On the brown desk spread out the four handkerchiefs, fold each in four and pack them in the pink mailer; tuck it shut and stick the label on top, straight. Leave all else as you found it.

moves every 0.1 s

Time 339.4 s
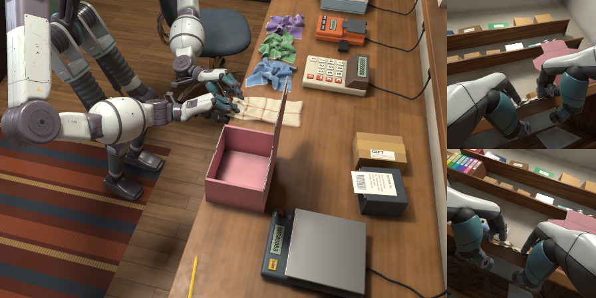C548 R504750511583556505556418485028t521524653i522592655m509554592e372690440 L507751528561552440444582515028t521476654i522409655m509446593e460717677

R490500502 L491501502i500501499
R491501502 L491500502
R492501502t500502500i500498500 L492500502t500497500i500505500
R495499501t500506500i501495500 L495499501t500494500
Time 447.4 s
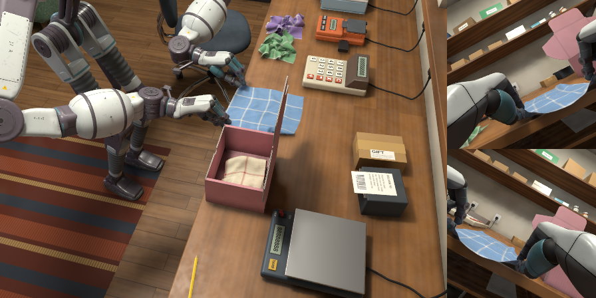C548 R500739491572569492567428482000t521546653i525565655m509556579e350688440 L512741541565569469433572518000t522446653i524426655m509446593e512682656

Li501505500
Lt500501500i501506500
Li501506500
Li501506500
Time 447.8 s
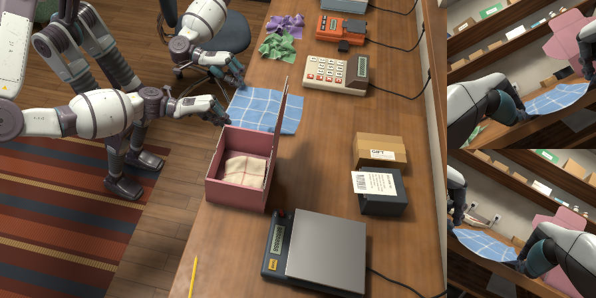C548 R500739491572569492567428482000t521546653i525565655m509556579e350688440 L512741541565569469433572518000t521449654i525431656m508446593e512682656

Li501507499
Li501508498
Lt501493498i501508498m500500499
Lt501486496i502513496m500500496
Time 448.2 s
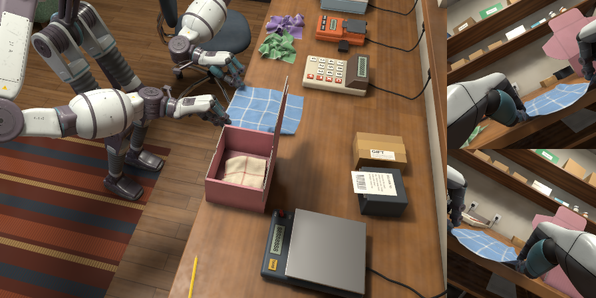C548 R500739491572569492567428482000t521546653i525565655m509556579e350688440 L512741541565569469433572518000t521451654i525434656m509446592e512682656

Lt502481493i503518493
L499499501t501486495i501513495
L498498501500500501500t502492497i500505498m500500501
L498498500500500503500t502500499i500499499m500500503
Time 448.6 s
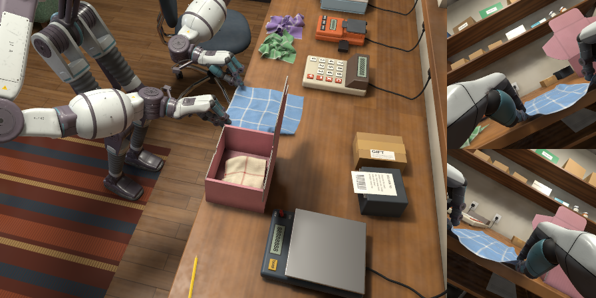C548 R500739491572569492567428482000t521546653i525565655m509556579e350688440 L511740541564570469432571518000t519450653i525434655m509446590e512682656

L499499500501500504500t502505500i499494500m500500503
L500499500501500505500t503510500i499490500m500500502
L501499500501500505500t502514499i498486499
L502500500501500505500t500512500i498488500
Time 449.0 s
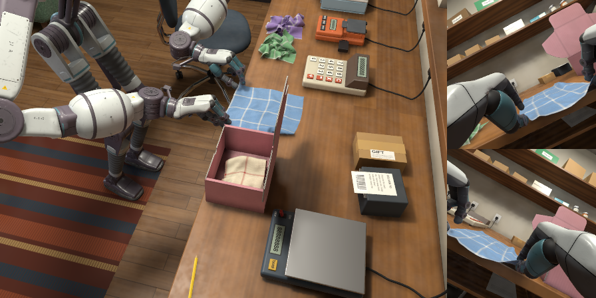C548 R500739491572569492567428482000t521546653i525565655m509556579e350688440 L511740541560574470427566519008t522462653i523422654m509446593e512680658

L503501500501500504500t499502500i499497500e504494501
L504501500501500504500t499500501i500500501
L504501500501500504500t500502500i500498500
L503502500501500504500t500507500i499494500
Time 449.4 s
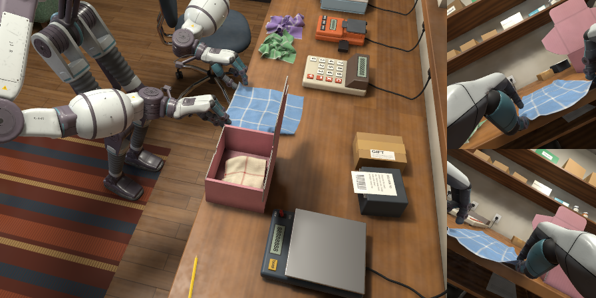C548 R500739491572569492567428482000t521546653i525565655m509556579e350688440 L513741541555578471424561520013t521465653i523418655m509446593e514678659

L502503500501500504500t500510500i499491500
L501505500501500503500t500511500i498489500
L501506500501500503500t500510500i499490500
L501506500
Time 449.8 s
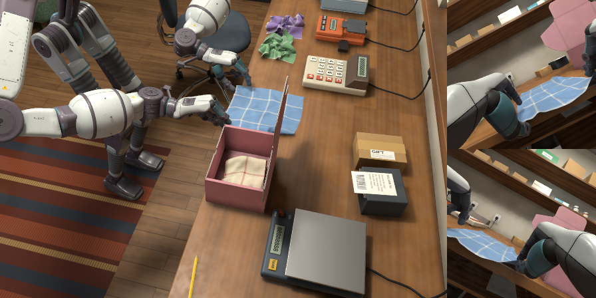C548 R500739491572569492567428482000t521546653i525565655m509556579e350688440 L513743541551581472421557521032t521478653i522406655m509446593e514678659

L502504500500500502500
L501503500
hold
Rt502519494
hold
L500500500t500498500i500502500
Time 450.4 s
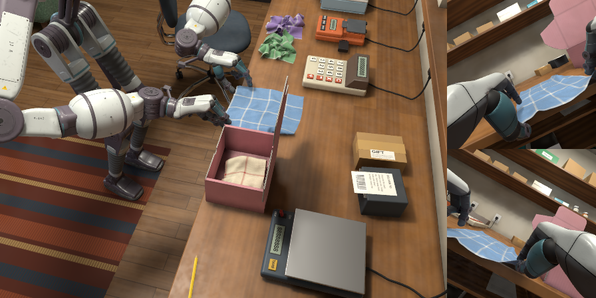C548 R500739491572569492567428482000t521546654i525565655m509556579e350688440 L513744541550582472420556521034t521480653i522404655m509446593e513678660

L500502500500500499500t500495500i500503500
L499504501500500497500t500498500i500501500
L499506501499500494500i500501500e499506495
L498508502498500492500i500501500e497508493
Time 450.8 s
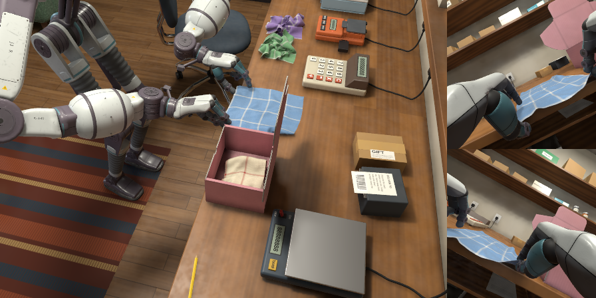C548 R500740491572569492567428482000t521546654i525565655m509556579e350688440 L513746541555578471424561521031t521477653i522406655m509446593e513680659

L498510502498500491500
R500499500 L498510501498500491500
L496509501498500492500
L497506500498500494500
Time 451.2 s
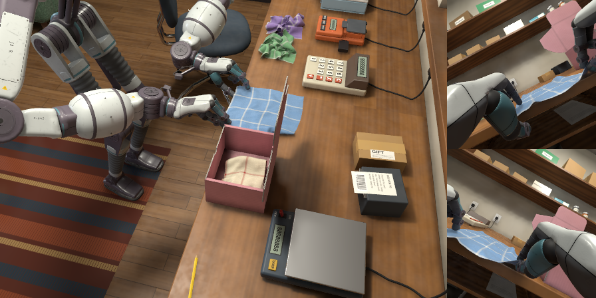C548 R500739491572569492567428482000t521546654i525565655m509556579e350688440 L512749542564570469432571518031t521477653i522407655m509446593e511684656

hold
L499502500500500499500
L499500500
hold
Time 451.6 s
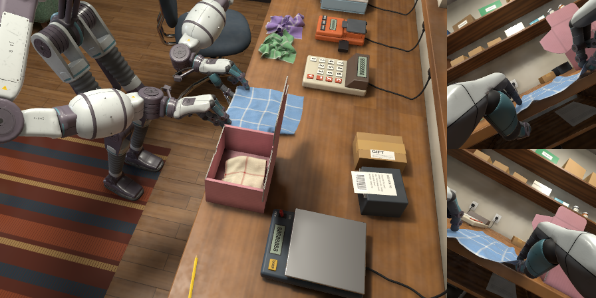C548 R500739491572569492567428482000t521546654i525565655m509556579e350688440 L512750542565569469433572518031t521477653i522407655m509446593e510685656

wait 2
L501501500
L501502500
L500502500
hold
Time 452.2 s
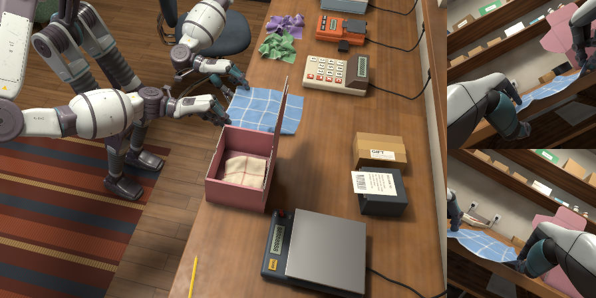C548 R500739491572569492567428482000t521546654i525565655m509556579e350688440 L512751542565569469433572518031t521477653i522407655m509446593e510685656

L500501500
L500502500
L500502500
L500500500
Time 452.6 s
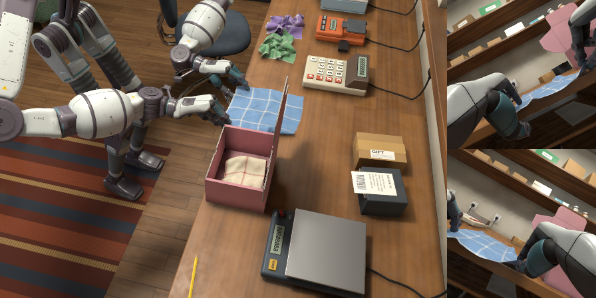C548 R500739491572569492567428482000t521546654i525565655m509556579e350688440 L512751542565569469433572518031t521477653i522406655m509446593e509686656

Lt500499500i500502499
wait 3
Li500501500
Lt501499500
L500499500t500495500i500504501
L501497500
L501497500t500495500i501505500
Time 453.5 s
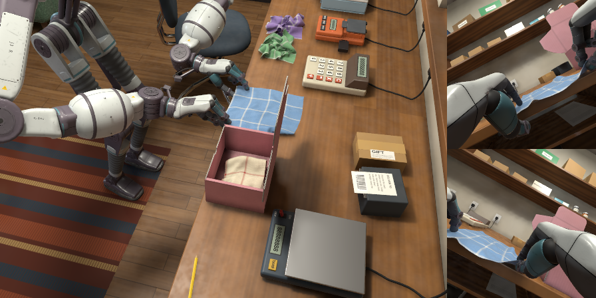C548 R500739491572569492567428482000t521546654i525565655m509556579e350688440 L512750542565569469433572518024t521472653i522410655m509446593e510686656

L500497500t500496500i501507500
Lt500496500i501507500
L500497500t500496500i500506500
L499498500t500496500i501507500
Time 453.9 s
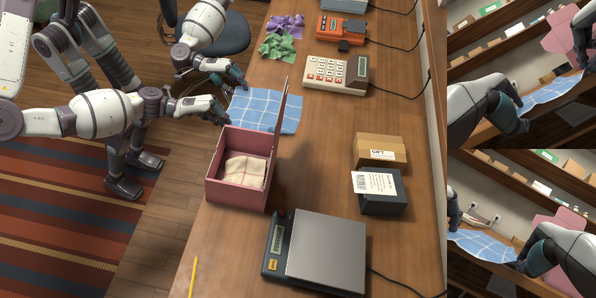C548 R500739491572569492567428482000t521546654i525565655m509556579e350688440 L512749542565569469433572518016t521468653i523417655m509446593e510685656

L499498500t500496500i501507500
L499496500t500496500i501507500
L499495501t500495500i501508499
L498494501t500495500i501508500
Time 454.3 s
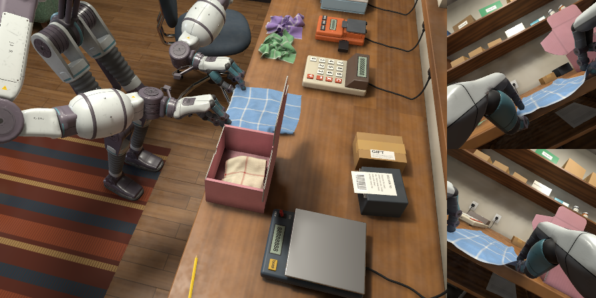C548 R500739491572569492567428482000t521546654i525565655m509556579e350688440 L512747542565569469433572518006t522462653i524425655m509446593e510685657

L498492501t500495500i501506500
L498491500t500495500i501506500
L499491500t500495500i501507500e503496499
L500491500t499495500i500506500
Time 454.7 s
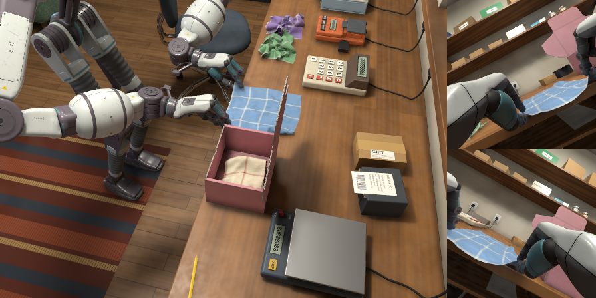C548 R500739491572569492567428482000t521546654i525565655m509556579e350688440 L511744542565569469433572518000t522456654i525433656m509446593e511684657

L502491499t499495500i500506499
L502493499t500495500i501505499
L502494499t500494500i501504499
L502496500t500493499
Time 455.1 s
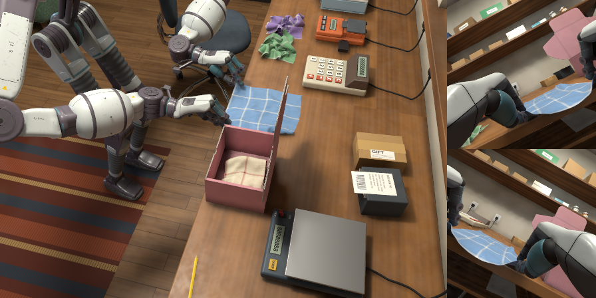C548 R500739491572569492567428482000t521546654i525565655m509556579e350688440 L512741542565569469433572518000t521454655i525435655m509446593e511682658

Lt501491497i501508497m500500499
L500500500t501485495i502516495m500500496
Lt502480493i503521492
Lm500500496
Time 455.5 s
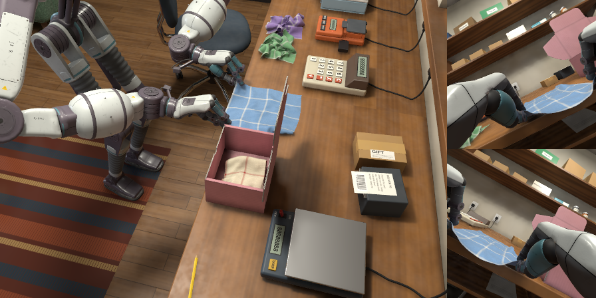C548 R500739491572569492567428482000t521546654i525565655m509556579e350688440 L512740542565569469433572518000t521453654i525436655m509446589e511682658

Lm500500496
Lm500500496
Lm500500496
Lm500500496
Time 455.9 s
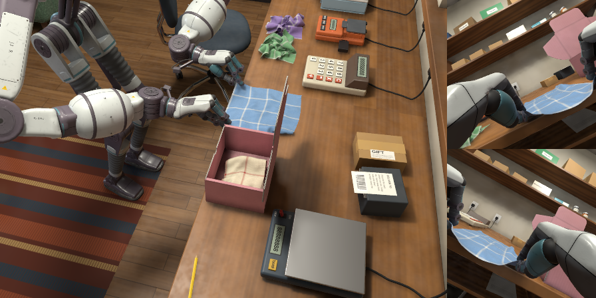C548 R500739491572569492567428482000t521546654i525565655m509556579e350688440 L512740542565569469433572518000t521453654i525436655m509446584e511682658

R500497501 L501497500m500500496
R500492501 L502493501m500500496
R501485502500501501500 L504485502500502501500m500499497e506488506
R501478504500501502500 L505478503500503502500e509481510
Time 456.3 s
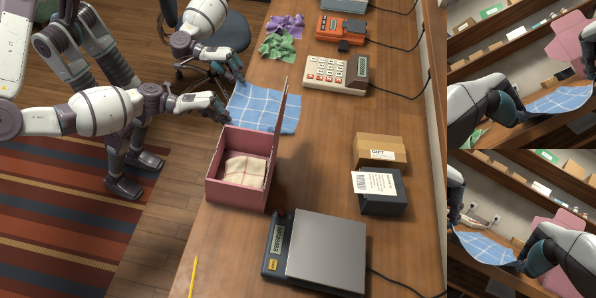C548 R500735492571570492568429481000t521546654i525565655m509556579e350687439 L513736542564570468433571519000t521453654i525436655m509445579e513680659

R501472507500501502500 L508472503500503502500e509477514
R501468508500501502500 L511469503500503502500e508475517
R501469510500502503500 L513468504501505502500e508472521
R502469510500502503500 L514469504501507503500e508468524
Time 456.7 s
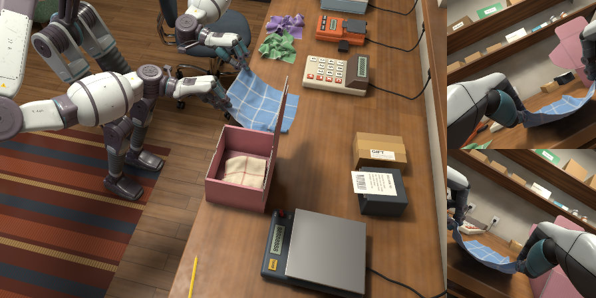C548 R500722495568573490570432480000t521546654i525565655m509556579e353683436 L517723543560572465432569524000t521453654i525436655m509445579e516669666

R501470512501502503500 L518470504501509503500e507463528
R501470512501503503500 L521470504501510503500e504459532
R501472514500504504500 L523471504501511504500e501457535
R501471516500504504500 L525471504501512504500e497457535
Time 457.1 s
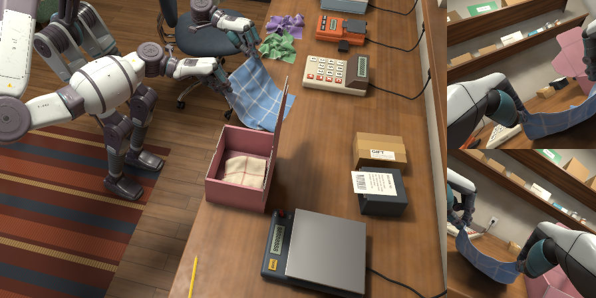C548 R500710501564576488573435476000t521546654i525565655m509556579e359683435 L526711544551575458433565536000t521453654i525436655m509445579e519653678

R501473518500504504500 L526473503502513503500e495459533
R502474517500504503500 L526474502502512503500e494462531
R503476517500504503500 L524476500502512504500e493467525
R504477518500504503500 L523477499501513503500e493470521
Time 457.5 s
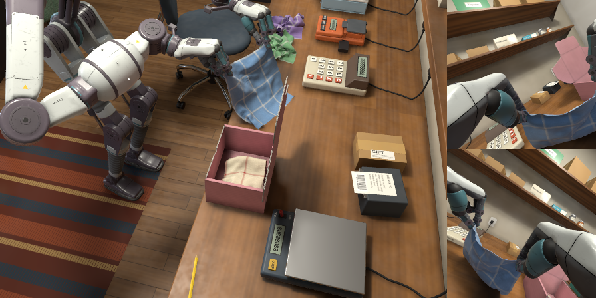C548 R501699508560579485574439472000t521546654i525565655m509556579e369687438 L536701544539579453438561549000t521453654i525436655m509445579e517638690

R504479519500504503500 L522479498501513503500
R504481520500504504500e535515515 L522481497502514502500
R505479521500504503500e538514518 L522479496502514502500
R505481522500504503500e539516521 L521481497502514502500
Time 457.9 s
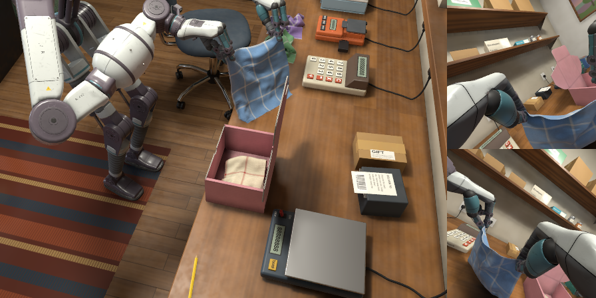C548 R503691516555582483575443467000t521546654i525565655m509556579e383694444 L544693543527581448447558562000t520453654i525436655m509445579e515627696

R505484523500504503500e541517524 L520483497502514502500
R506483524499504502500e542515526 L520483496501514502500
R506484524499504502500e542513528 L519485496501513502500
R506485523500505503500e541511530 L518486496502513502500
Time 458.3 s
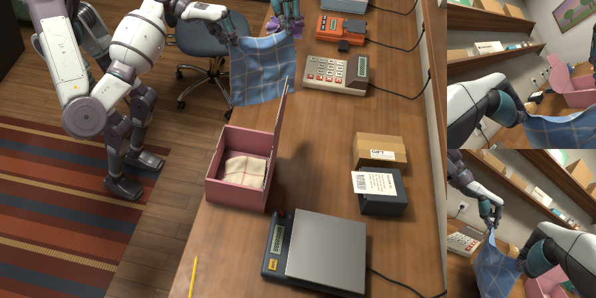C548 R505685526551583479575445463000t521547654i525565655m509556579e400700454 L552686541515583446459555573000t520453654i525436655m509445579e515619697

R506487523500505503500e540510530 L517486496502514501500
R506489522500504502500e537507529 L516488496501514501500
R508491522499504501500e534507529 L513491496501513501500
R509490522499504501500e529510535 L513490494500513500500
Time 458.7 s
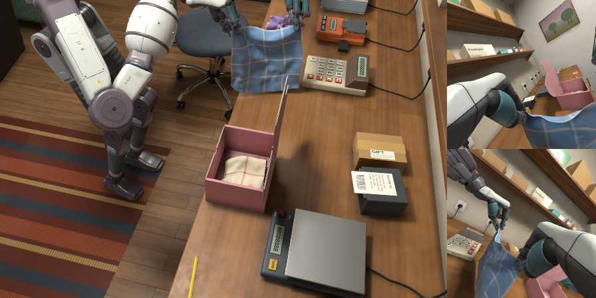C548 R508680535547585476574447459000t521547654i525565655m509556579e416704466 L557681539503584446474553581000t520453654i525436655m509445579e518612693

R510490522499504501500e523516542 L512491492500514500500
R511492521499504500500e517519546 L511493491500514500500
R512494519499504500500e513517543 L509493491500512500500
R510496516499503500500e513509533 L507495491500511500500
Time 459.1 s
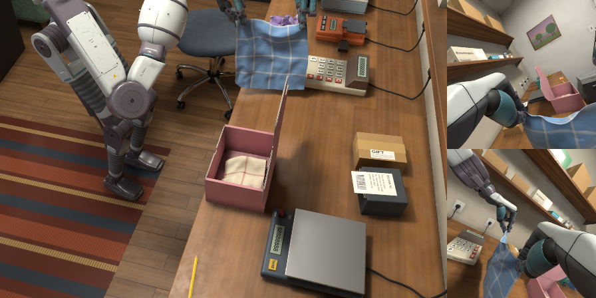C548 R512677543545585473572448455000t521547654i525565655m509556579e425711484 L561678535493584446490553584000t519453654i525436655m509445579e521612686

R507497512499502500500 L505498494500508500500
R505498507 L503500496500505500500
R503499503
L500499499
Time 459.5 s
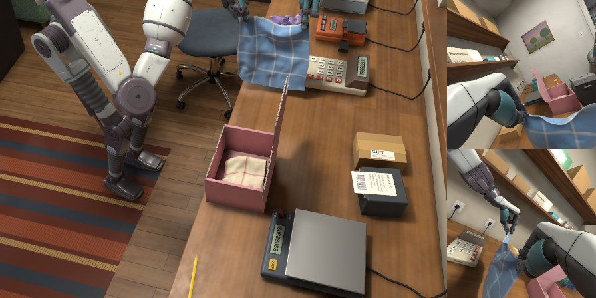C548 R514676546544585472572447454000t521547654i525565655m509556579e428711490 L562678534489584446495553584000t519453654i525436655m509445579e523613682

hold
hold
R500500500500501500500
hold
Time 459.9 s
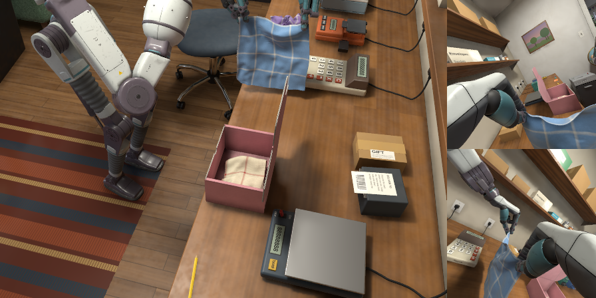C548 R514676546544585471571447454000t521547654i525565655m509556579e428711490 L562678534489584446495553584000t519453654i525436655m509445579e523613682

hold
hold
hold
hold
